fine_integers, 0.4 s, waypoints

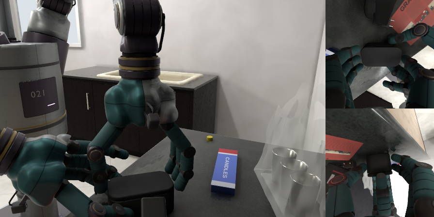R 761 -177 869, 46 68 -57, -78 62 11, 85, tips 0 -60 232, 37 50 234, 0 54 234, -37 124 232. L 796 -134 907, 0 0 -100, -63 -78 0, 149, tips 0 94 231, 37 -78 234, 0 -83 234, -37 -77 234. Camera 1138 -535 1228, -56 78 -29, 81 58 0
76062,-17700,86920,-9157,20569,6204,8541,0,-5987,23223,3685,5039,23403,0,5384,23441,-3685,12441,23246,79554,-13363,90707,-29609,10460,56,14860,0,9379,23106,3685,-7778,23427,0,-8311,23399,-3685,-7710,23447

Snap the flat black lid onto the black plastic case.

75704,-18157,87157,-9154,20574,6217,9985,0,-6798,23205,3685,6331,23411,0,6358,23447,-3685,15355,21480,79498,-13307,93821,-29593,10442,50,17643,0,10713,23115,3685,-9885,23442,0,-10013,23407,-3685,-9917,23462
